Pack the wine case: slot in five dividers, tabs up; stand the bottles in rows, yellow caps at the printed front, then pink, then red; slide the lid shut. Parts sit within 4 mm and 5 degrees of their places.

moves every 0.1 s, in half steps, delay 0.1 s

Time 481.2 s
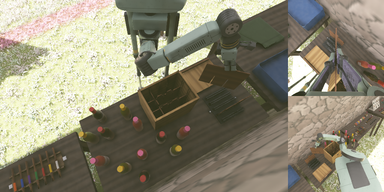C567 R585657351537591483460500409003e489654359

R403496488501538502500
R403498488501536502500
R399500486501536502500e424504519
R396500485500536500500e424508522
R394500485500536500500e423508528
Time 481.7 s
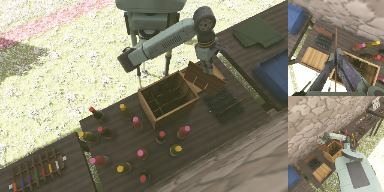C567 R559657347530591472431500427003e468654364

R395500486501534502500e421498542
R392500486501534502500
R394500485501530502500
R398500487501524502500
R412506489501518502500
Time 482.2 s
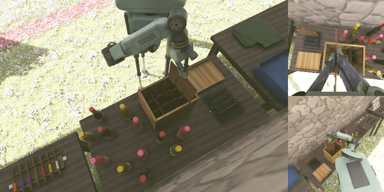C567 R531657343521591465414500450003e448657374

R437510492501510502500
R464514495501504502500
R485514496500502500500e483506510
R494512499e487500512
R498508501
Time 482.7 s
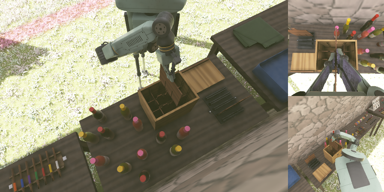C567 R522660342519591464411500454003e441660379

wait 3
R500500500
hold
R500504500498500501500
R498508501
R500514503497498500500
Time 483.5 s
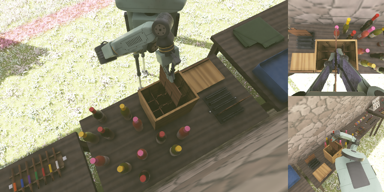C567 R521661342518591464411499454003e440660379

R500516500
R500516497
R504512492
R504512492
R504518495
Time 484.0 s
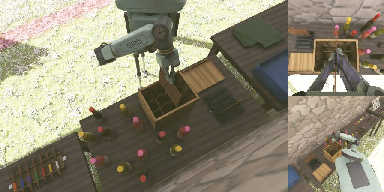C567 R522665342519591463412499453003e439662378

R502526499
R500534500
R498542501
R498548504
R500552503
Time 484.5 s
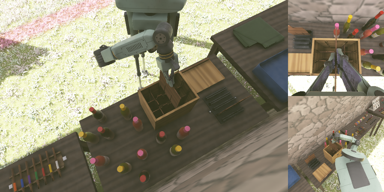C567 R522673342519591463412499453003e435668378

R498552501
R500552500e482510516
R498552501e480504523
R498554501
R500562500
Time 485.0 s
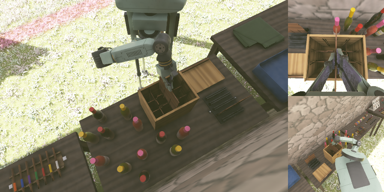C567 R522687342519591463411499453003e430672381

R500568500
R500566500
R498562501
R501562502
R500566500
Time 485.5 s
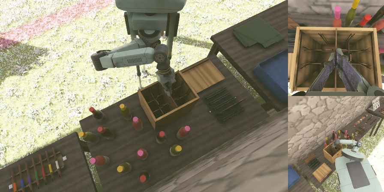C567 R522705342519591463412499453003e427681382

R500572500
R498574501
R500568503
R501554502
R501536502e498526497
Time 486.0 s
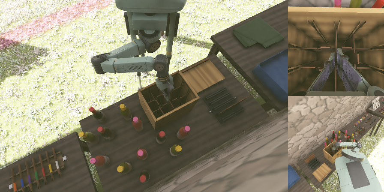C567 R522723342519591463412499453003e424689383

R501522502e502518496
hold
hold
hold
R501498502502500499515
